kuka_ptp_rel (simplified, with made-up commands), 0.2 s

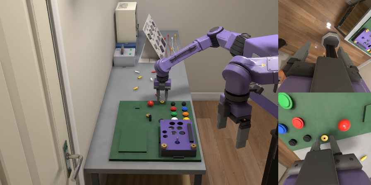R joints 115 105 40 97 -78 -77 -44, 330 -573 48, 0 0 -100, 89 -45 0, 35. L joints 162 42 30 112 -18 -93 65, 439 242 392, 0 0 -100, 0 -100 0, 94. Torso joints 828. Base. Camera 939 897 982, -27 -83 -49, -95 32 -2

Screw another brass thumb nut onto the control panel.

R: PTP_REL {A1 -0.10, A2 -1.30, A3 -2.02, A4 -0.77, A5 -0.34, A6 2.71, A7 -0.52}
